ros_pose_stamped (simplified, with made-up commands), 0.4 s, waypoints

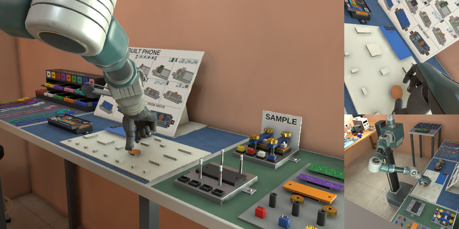R 505 -237 26, 0 0 -100, 86 51 0, 22, tips 16 21 106, 17 73 107, 6 43 74, -10 40 66, -22 39 59. Base. Camera -48 -876 332, 72 65 -25, 68 -74 1
pose: {position: {x: 0.5050, y: -0.2372, z: 0.0255}, orientation: {x: 0.497, y: 0.868, z: 0.002, w: 0.000}}
gripper: {position: 0.0225}
thumb: {thumb_x: 0.0164, thumb_y: 0.0207, thumb_z: 0.1063}
index: {index_x: 0.0167, index_y: 0.0730, index_z: 0.1073}
middle: {middle_x: 0.0065, middle_y: 0.0434, middle_z: 0.0743}
ring: {ring_x: -0.0100, ring_y: 0.0403, ring_z: 0.0660}
little: {little_x: -0.0218, little_y: 0.0393, little_z: 0.0592}
base: {forward: 0.0000, left: 0.0000, turn_left: 0.000}

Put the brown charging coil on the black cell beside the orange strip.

pose: {position: {x: 0.5054, y: -0.2352, z: 0.0087}, orientation: {x: 0.497, y: 0.868, z: 0.000, w: -0.002}}
gripper: {position: 0.0226}
thumb: {thumb_x: 0.0165, thumb_y: 0.0205, thumb_z: 0.1064}
index: {index_x: 0.0167, index_y: 0.0729, index_z: 0.1072}
middle: {middle_x: 0.0065, middle_y: 0.0434, middle_z: 0.0744}
ring: {ring_x: -0.0100, ring_y: 0.0403, ring_z: 0.0662}
little: {little_x: -0.0213, little_y: 0.0395, little_z: 0.0589}
